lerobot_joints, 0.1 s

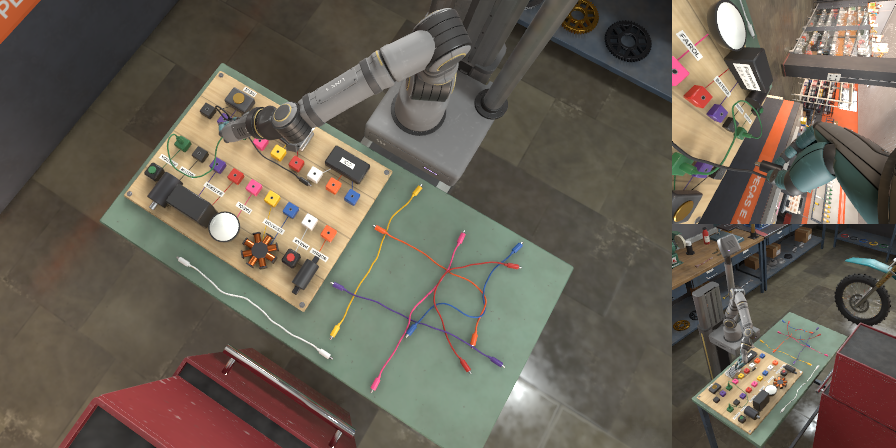R joints -27 14 -59 108 -54 34 24, 410 -327 201, -38 -64 -67, 86 -50 -1, 2, tips 14 28 104, 13 47 105, 6 38 53. Torso joints 531. Base. Camera 685 124 1159, -20 -12 -97, -53 85 0
{"j1.pos": -27.3, "j2.pos": 14.0, "j3.pos": -59.5, "j4.pos": 108.0, "j5.pos": -54.4, "j6.pos": 34.1, "j7.pos": 24.4, "grip.pos": 2, "thumb_x.pos": 13.9, "thumb_y.pos": 28.0, "thumb_z.pos": 104.3, "index_x.pos": 13.4, "index_y.pos": 47.1, "index_z.pos": 105.3, "middle_x.pos": 5.7, "middle_y.pos": 38.1, "middle_z.pos": 52.8, "t1.pos": 530.7, "forward.pos": 0.0, "left.pos": 0.0, "turn_left.pos": 0.0}

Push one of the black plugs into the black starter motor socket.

{"j1.pos": -6.7, "j2.pos": 27.4, "j3.pos": -49.6, "j4.pos": 96.1, "j5.pos": -40.2, "j6.pos": 24.5, "j7.pos": 12.9, "grip.pos": 0, "thumb_x.pos": 16.1, "thumb_y.pos": 47.2, "thumb_z.pos": 97.3, "index_x.pos": 17.5, "index_y.pos": 27.3, "index_z.pos": 96.3, "middle_x.pos": 5.7, "middle_y.pos": 38.1, "middle_z.pos": 52.8, "t1.pos": 530.7, "forward.pos": -0.1, "left.pos": -0.1, "turn_left.pos": 0.0}
